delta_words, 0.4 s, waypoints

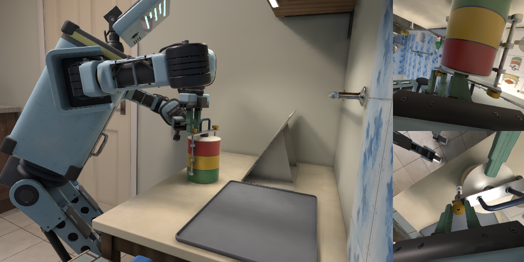R -6 140 925, -1 100 -1, 65 1 76, 25. L 4 169 1021, 43 23 -87, 90 0 44, 0. Base. Camera 346, 1 16 99, 100 -4 0

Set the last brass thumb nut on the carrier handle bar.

R right 1 down 1 cw 21 open 15 L right 1 down 10 tipaway 1 tipleft 1 B500500500
